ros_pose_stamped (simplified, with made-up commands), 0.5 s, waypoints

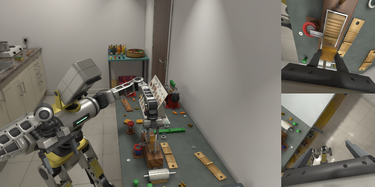R 295 -270 331, 29 0 -96, 0 -100 0, 110. L 416 259 143, 17 -18 -97, 76 65 1, 43. Base. Camera 848 -631 911, -46 78 -43, 86 52 2
right_pose: {position: {x: 0.2950, y: -0.2696, z: 0.3313}, orientation: {x: -0.989, y: 0.002, z: -0.148, w: 0.000}}
right_gripper: {position: 0.1100}
left_pose: {position: {x: 0.4160, y: 0.2586, z: 0.1432}, orientation: {x: 0.417, y: 0.900, z: -0.049, w: 0.116}}
left_gripper: {position: 0.0435}
base: {forward: 0.0000, left: 0.0000, turn_left: 0.000}

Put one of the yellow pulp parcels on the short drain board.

right_pose: {position: {x: 0.2950, y: -0.2696, z: 0.3312}, orientation: {x: -0.989, y: 0.002, z: -0.148, w: 0.000}}
left_pose: {position: {x: 0.4157, y: 0.2587, z: 0.1358}, orientation: {x: 0.417, y: 0.900, z: -0.053, w: 0.114}}
left_gripper: {position: 0.0412}
